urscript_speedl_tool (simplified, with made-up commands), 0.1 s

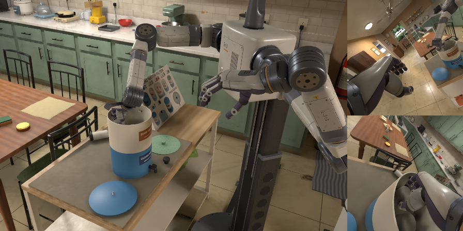R -230 705 1176, -7 99 10, -57 -12 82, 28, tips 15 17 125, 14 75 125, 7 45 63, -10 43 56, -22 42 51. L 121 343 664, -37 91 17, 82 41 -39, 50, tips 15 -14 125, 21 -79 125, 4 -79 125, -13 -80 121, -27 -82 110. Base. Camera 1776, 1 49 87, 100 -3 0

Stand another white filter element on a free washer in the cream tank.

right: speedl(in_tool([0.000, 0.000, 0.000, 0.00, 0.00, 0.00]), a=5)
right: rq_move(160)
right: set_thumb([0.000, -0.028, 0.004])
right: set_index([-0.003, 0.048, 0.001])
right: set_middle([0.000, -0.010, 0.031])
right: set_ring([0.001, -0.012, 0.023])
right: set_little([-0.003, -0.010, 0.006])
left: speedl(in_tool([0.000, 0.000, 0.000, 0.00, 0.00, 0.00]), a=5)
left: rq_move(123)
left: set_thumb([0.000, 0.000, 0.000])
left: set_index([0.000, 0.000, 0.000])
left: set_middle([0.000, 0.000, 0.000])
left: set_ring([0.000, 0.000, 0.000])
left: set_little([0.000, 0.000, 0.000])
set_base([0.000, 0.000, 0.00])
